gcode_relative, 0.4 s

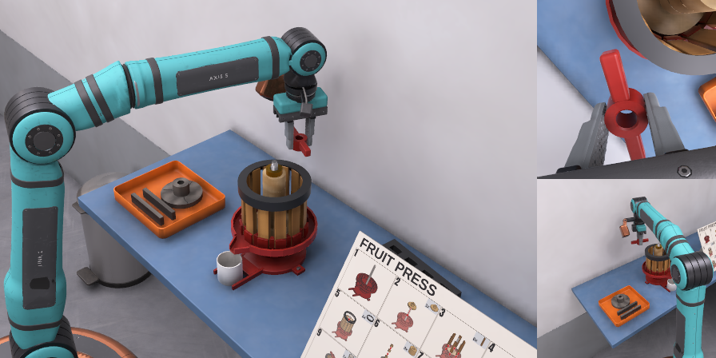R 704 6 236, 0 1 -100, -100 5 0, 34. Camera 114 -1301 1165, 30 75 -59, 93 -37 0

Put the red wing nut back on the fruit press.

G91 G1 X-65.3 Y-57.7 Z44.1 A0.0 B0.0 C0.0 S23.8
